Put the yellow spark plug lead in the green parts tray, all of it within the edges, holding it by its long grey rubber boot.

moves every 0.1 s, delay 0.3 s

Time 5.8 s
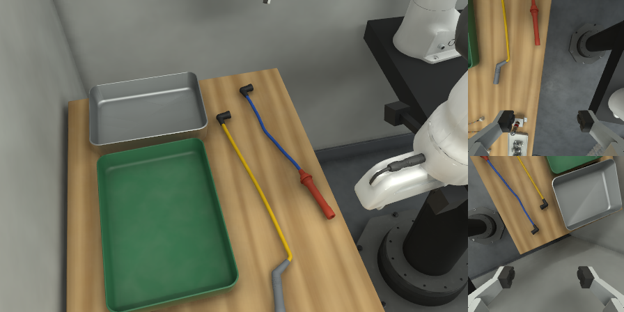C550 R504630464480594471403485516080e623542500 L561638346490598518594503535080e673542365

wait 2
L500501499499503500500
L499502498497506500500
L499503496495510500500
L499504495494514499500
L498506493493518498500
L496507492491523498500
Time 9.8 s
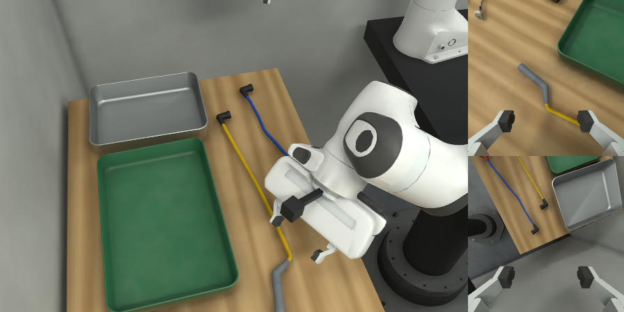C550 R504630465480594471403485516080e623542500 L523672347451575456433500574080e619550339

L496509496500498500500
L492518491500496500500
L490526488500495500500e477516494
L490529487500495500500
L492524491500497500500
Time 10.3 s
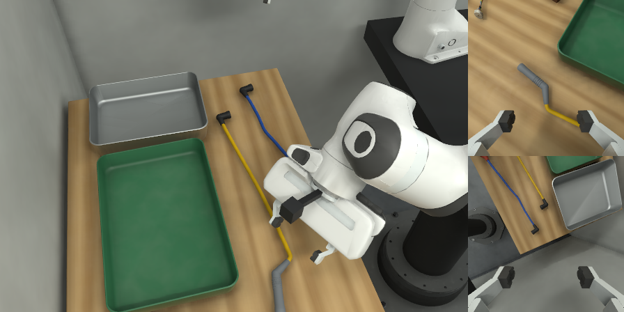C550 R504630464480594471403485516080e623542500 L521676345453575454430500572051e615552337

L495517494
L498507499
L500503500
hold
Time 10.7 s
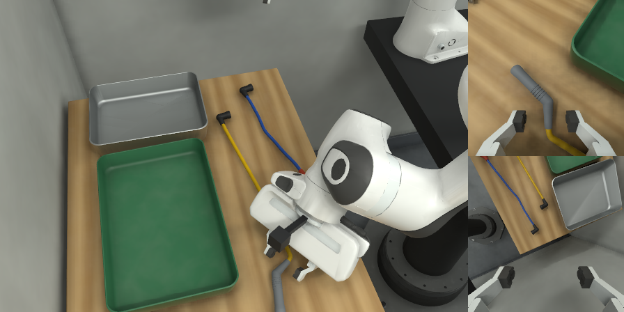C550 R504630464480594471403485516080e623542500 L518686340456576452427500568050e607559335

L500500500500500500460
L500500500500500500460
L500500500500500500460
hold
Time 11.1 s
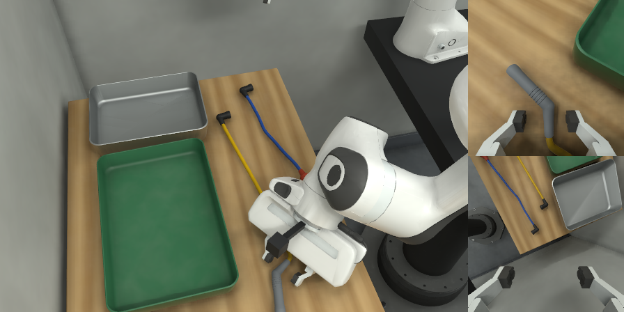C550 R504630465480594471403485516080e623542500 L518687340455575452427500568050e606559334

hold
L500500500500500500463
hold
hold
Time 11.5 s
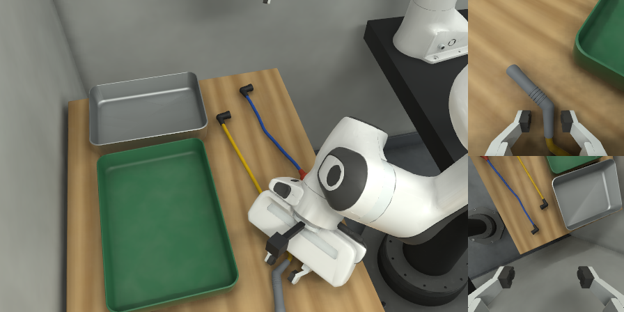C550 R504630464480594471403485516080e623542500 L518687340455575452427500568014e606559334

hold
hold
hold
hold
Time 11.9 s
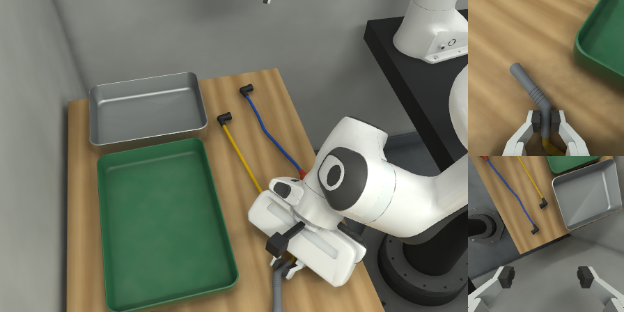C550 R504630464480594471403485516080e623542500 L518687340455575452427500568011e606559334

hold
L501490500
L503480500
L503469501
L503465501
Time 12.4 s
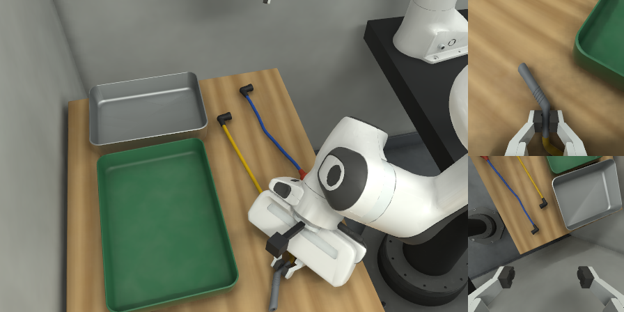C550 R504630464480594471403485516080e623542500 L518684340455575452427500568009e607558335

L503458501500500501500
L503453502498500502500
L502450503498500502500
L501449503498500502500
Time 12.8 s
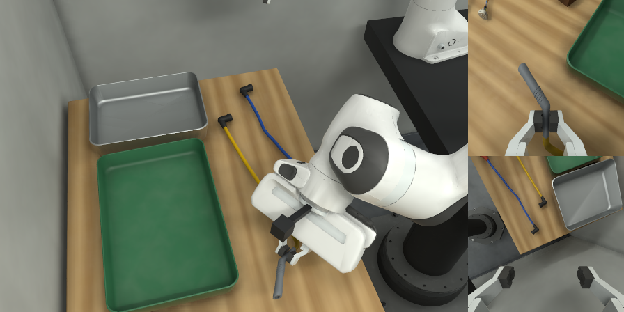C550 R504630464480594471403485516080e623542500 L520670341454575452427500569008e618550338

L500448502497500502500
L500449502497500502500
L498449502497500503500
L497449501497500503500
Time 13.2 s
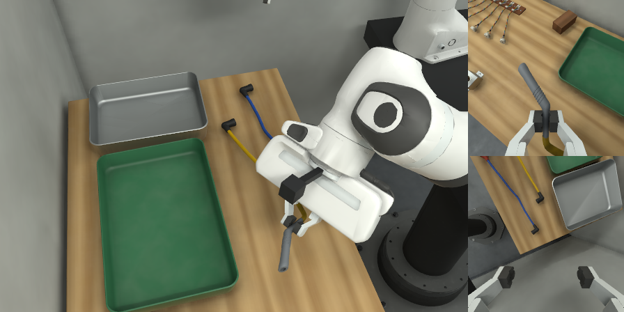C550 R504630464480594471403485516080e623542500 L520648342452572450428500569008e634543345

L496449501497501503500
L495448500498501503500
L493449497498501503500
L491450495497502502500
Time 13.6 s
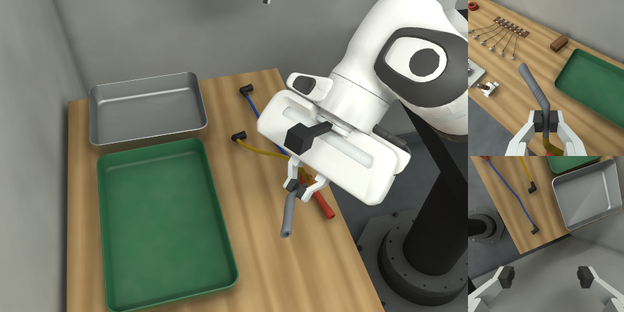C550 R504630465480594471403485516080e623542500 L519623343448567447429500570008e647540351

L488451492497503502500
L486452488498503503500
L483456481499502502500
L480460477500503501500
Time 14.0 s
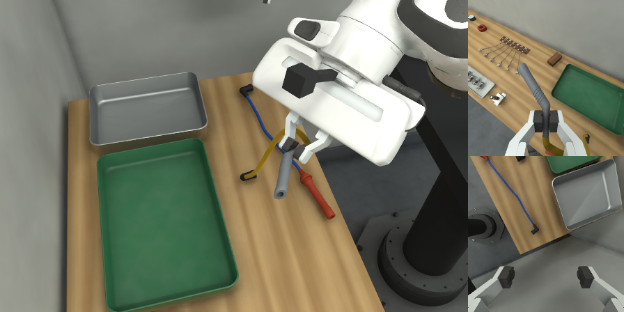C550 R504630465480594471403485516080e623542500 L515604341445564446431501572008e655539353

L476468472500503501500
L473474468500503501500
L467482468500503501500
L462489471500502501500
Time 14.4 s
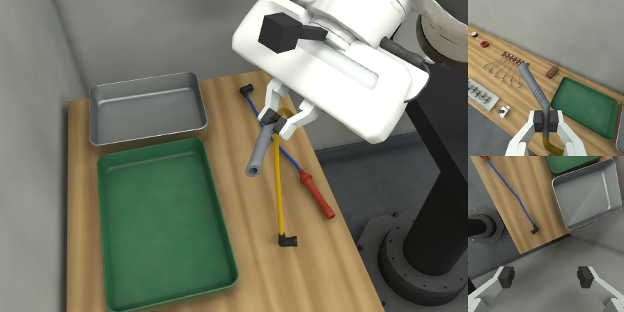C550 R504630464480594471403485516080e623542500 L505585329441563449434500575008e652539350

L460494482499502501500
L461497493
L467498502500502501500
L473499506
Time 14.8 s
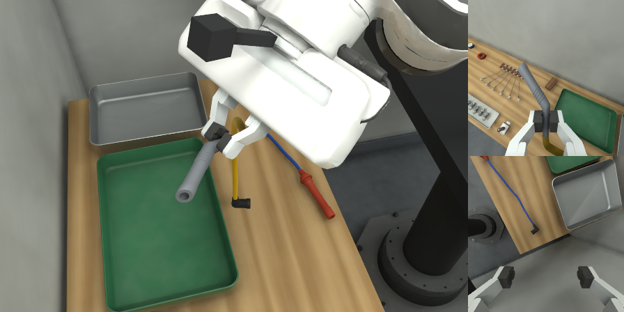C550 R504630464480594471403485516080e623542500 L491580319440563450437500577008e638542344

L481499506
L487500506
L493500503
hold
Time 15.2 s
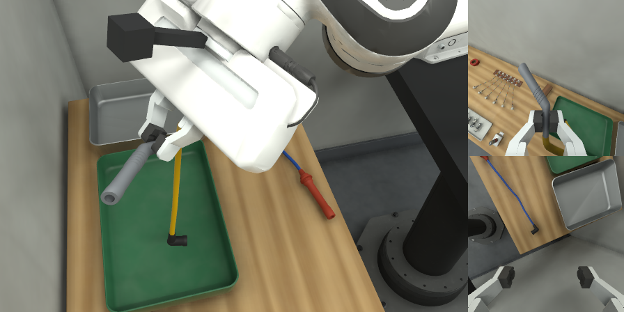C550 R504630465480594471403485516080e623542500 L478579320439563451438500578008e627545341

L500500501
hold
hold
hold
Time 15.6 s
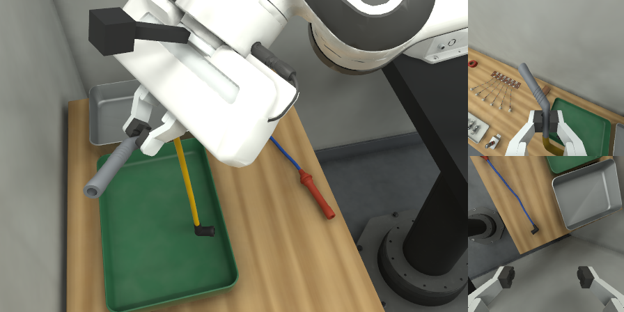C550 R504630465480594471403485516080e623542500 L477579321439562451438500578008e626546340

hold
hold
hold
hold
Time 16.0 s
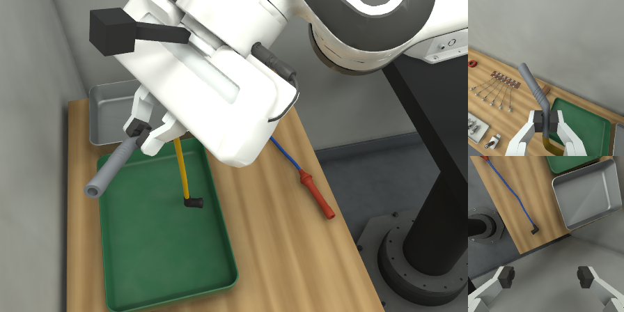C550 R504630465480594471403485516080e623542500 L477579321439562451438500578008e626546340

hold
hold
hold
hold
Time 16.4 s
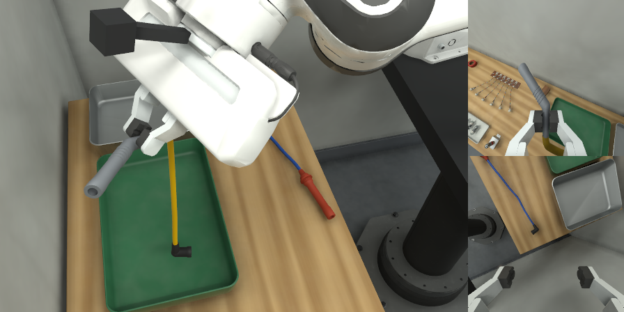C550 R504630465480594471403485516080e623542500 L477579321439562451438500578008e626546340

hold
hold
hold
hold
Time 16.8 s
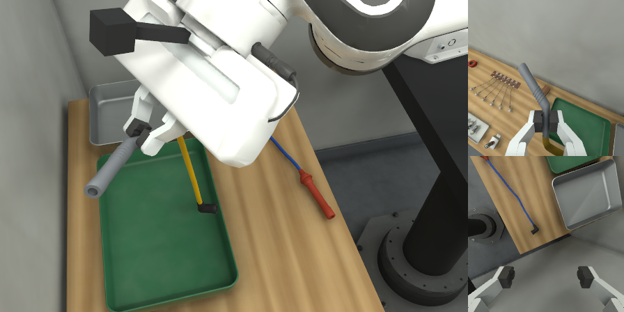C550 R504630465480594471403485516080e623542500 L477579321439562451438500578008e626546340

hold
hold
hold
hold
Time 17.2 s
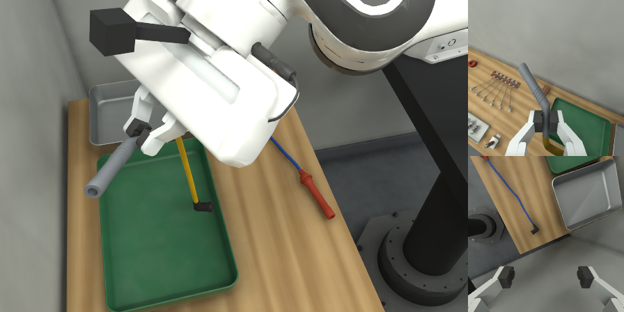C550 R504630465480594471403485516080e623542500 L477579321439562451438500578008e626546340

hold
hold
hold
hold
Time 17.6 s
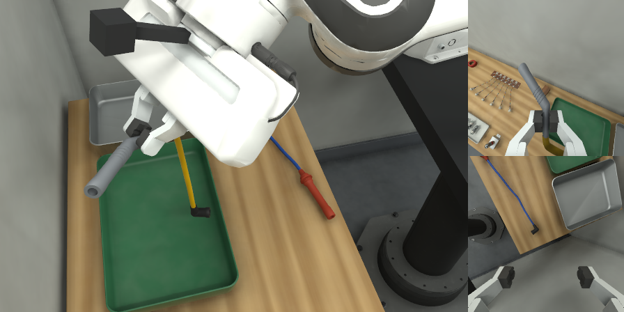C550 R504630465480594471403485516080e623542500 L477579321439562451438500578008e626546340

hold
hold
hold
hold
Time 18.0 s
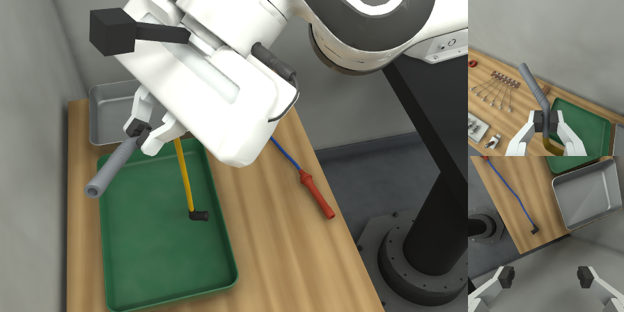C550 R504630465480594471403485516080e623542500 L477579321439562451438500578008e626546340

hold
hold
hold
hold
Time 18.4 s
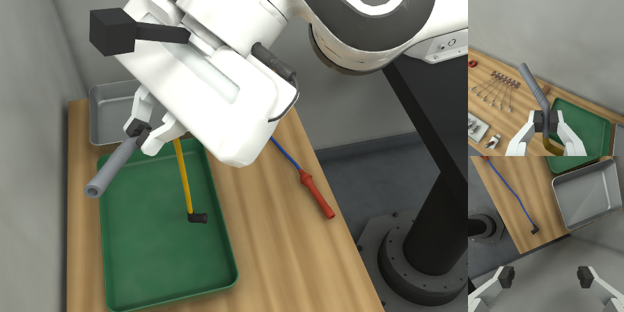C550 R504630465480594471403485516080e623542500 L477579321439562451438500578008e626546340

hold
hold
hold
hold
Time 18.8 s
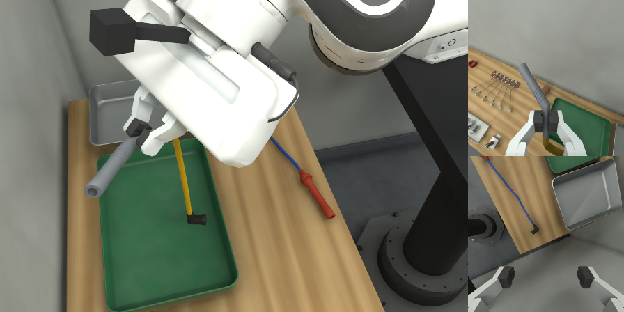C550 R504630465480594471403485516080e623542500 L477579321439562451438500578008e626546340

hold
hold
hold
hold
hold
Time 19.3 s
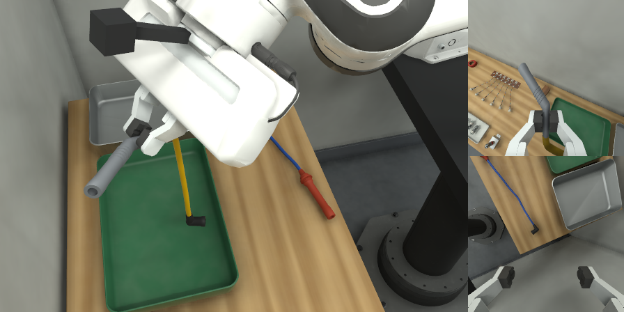C550 R504630465480594471403485516080e623542500 L477579321439562451438500578008e626546340

hold
hold
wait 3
L504506496500501500500
L506514493500503500500
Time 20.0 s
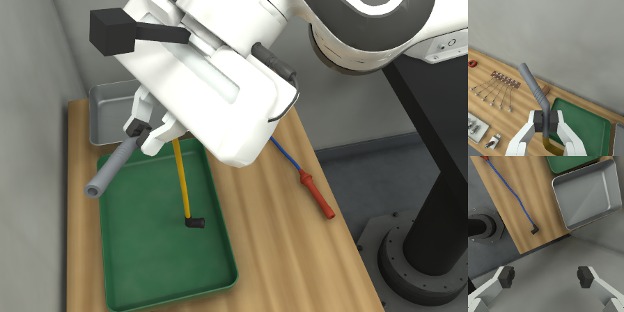C550 R504630465480594471403485516080e623542500 L477579321439562451438500578008e626546340

L500524497500505500500
L491531507500507500500
L483538517500507500500
L480540522501507500500
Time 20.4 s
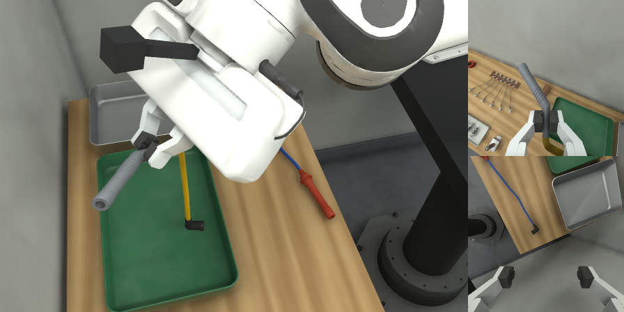C550 R504630465480594471403485517080e623542500 L478585319436562454441500581008e626546340

L478541525501507499500
L479540526501507498500
L479540527501506497500e473519495
L480541527501505498500
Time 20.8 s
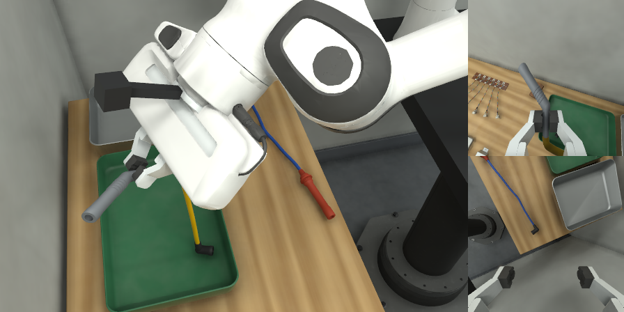C550 R504630464480594471403485516080e623542500 L470602328433563461450500587008e617551338

L481541526502504498500
L482541527502503498500
L483541527501502498500
L485542527501502498500
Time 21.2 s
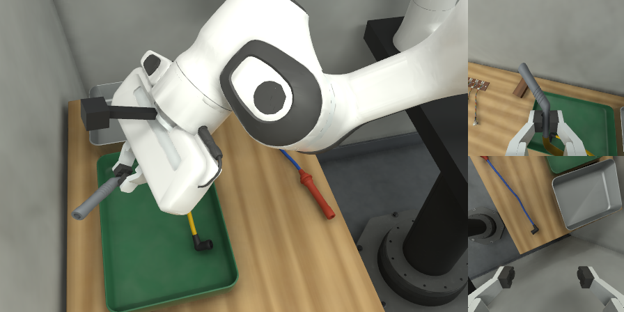C550 R504630465480594471403485516080e623542500 L460622341433567469457500590008e605560337

L487543526501500498500
L489544525501499497500
L491545525501498497500
L494546523501496498500
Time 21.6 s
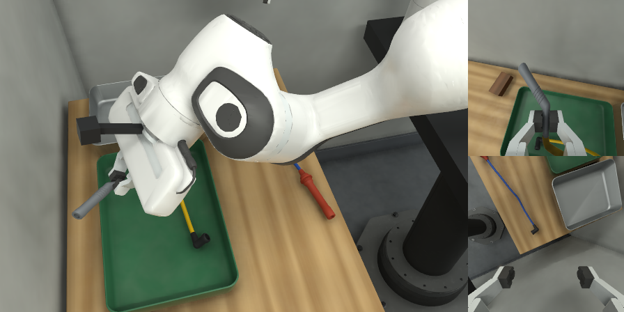C550 R504630464480594471403485516080e623542500 L454639352435570470459500591008e594571340

L497548520501495498500
L500549518502494498500
L502548512501492498500
R500500500 L504546508501492498500
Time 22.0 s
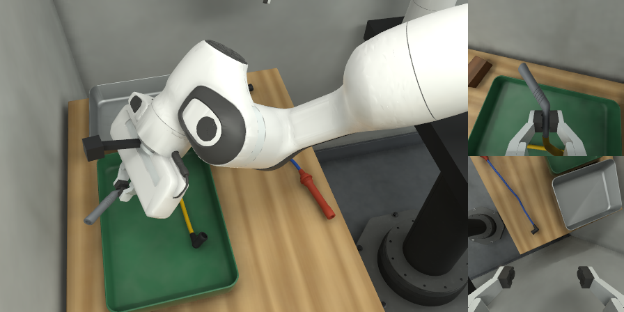C550 R504630464480594471403485516080e623542500 L451662363441574468453500588008e586584346

L504539502500494499500
L502531497500496500500
R500500500 L500522497500498500500
L500515498500499500500
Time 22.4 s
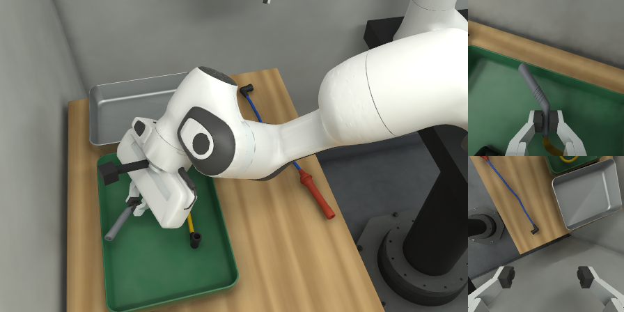C550 R504630464480594471403485516080e623542500 L453680365446576463444500583008e582595350

L499507498
hold
hold
hold
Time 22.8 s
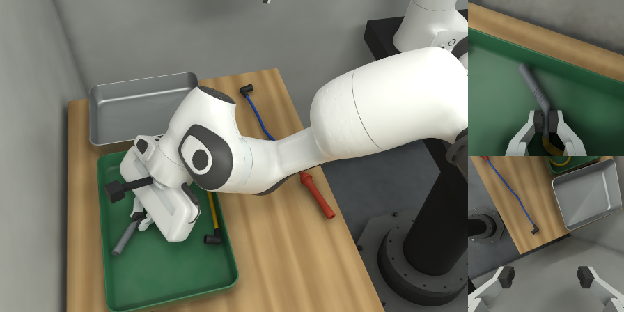C550 R504630464480594471403485516080e623542500 L452686364447576462442500582008e580600351

hold
hold
L500500500500500500540
L500500500500500500540
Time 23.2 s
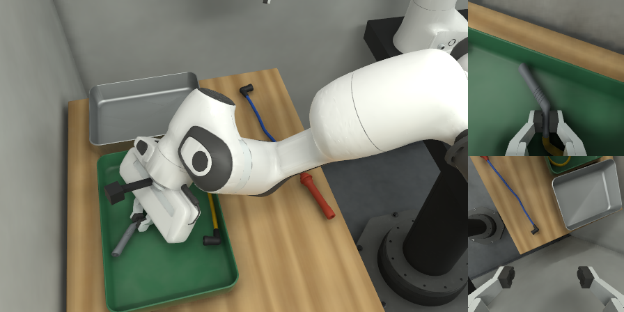C550 R504630464480594471403485516080e623542500 L452686364447576462442500582008e580600351

L501500500500500500540
L501500500500500500540
L500500500500500500540
L500500501500500500540
L500500500500500500532
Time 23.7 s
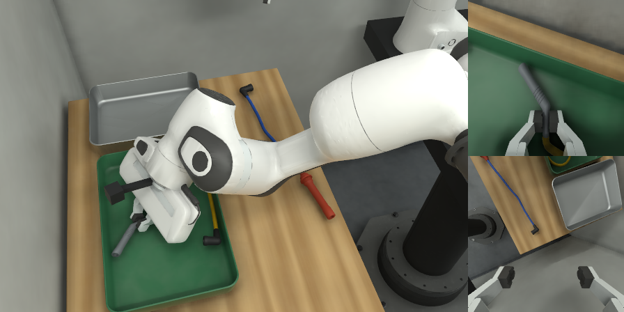C550 R504630464480594471403485516080e623542500 L452686364447576462442500582019e580600351

hold
hold
hold
L500498500
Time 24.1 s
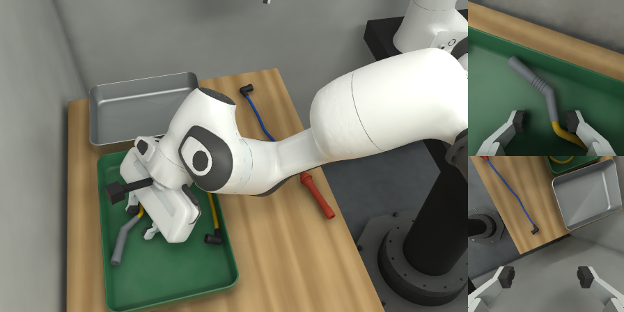C550 R504630464480594471403485516080e623542500 L452686364447576462442500582080e580600351

L499488500
L498475499
L500461500
L503453502
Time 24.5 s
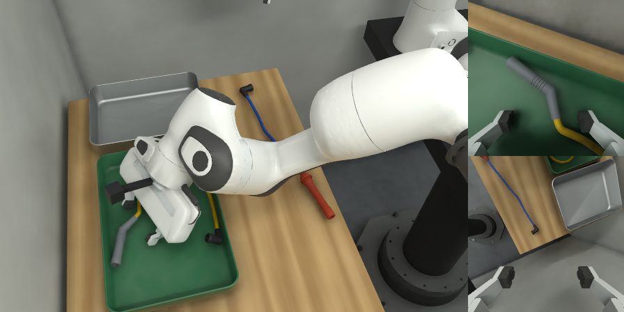C550 R504630464480594471403485516080e623542500 L452685364447576462442500582080e580599351

L506449505
L508452506
L509462506e512476496
L508473505
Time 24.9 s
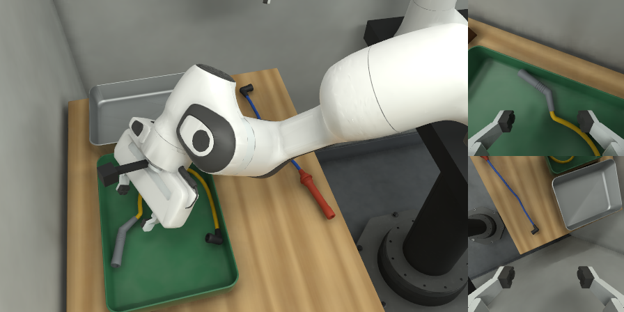C550 R504630464480594471403485516080e623542500 L453667365446575462443500582080e585586350

L504486502
L501495501
hold
hold
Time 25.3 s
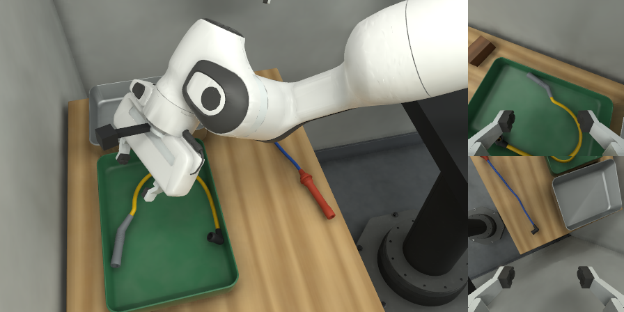C550 R504630464480594471403485516080e623542500 L456652367446576463442500582080e589578349

hold
hold
hold
hold
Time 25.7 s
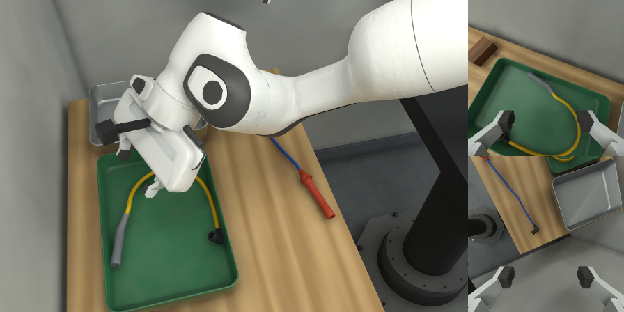C550 R504630464480594471403485516080e623542500 L456652367447576462442500582080e589578349

hold
hold
hold
hold
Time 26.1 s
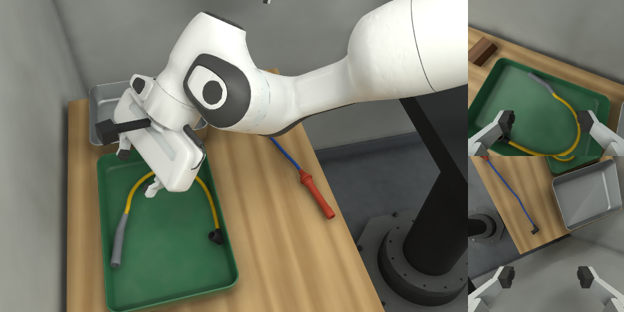C550 R504630464480594471403485516080e623542500 L456652367447576462442500582080e589578349

hold
hold
hold
hold
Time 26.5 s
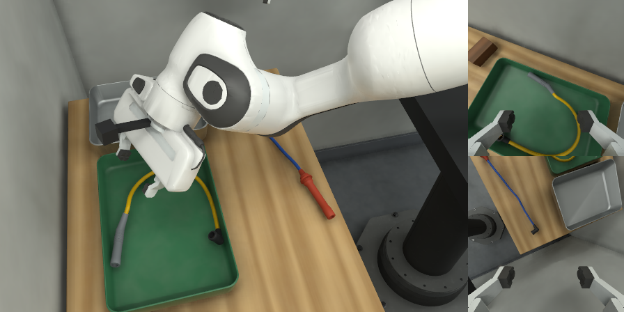C550 R504630464480594471403485516080e623542500 L456652367447576462442500582080e589578349

hold
hold
hold
hold
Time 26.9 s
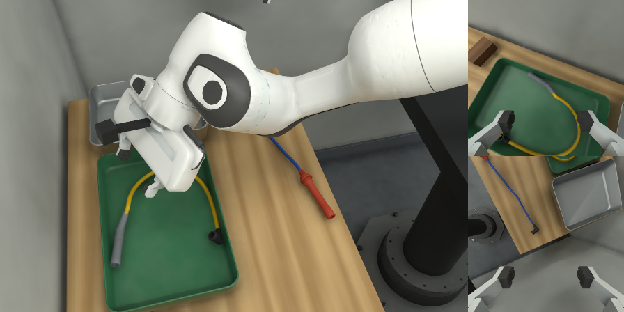C550 R504630464480594471403485516080e623542500 L456652367447576462442500582080e589578349

done
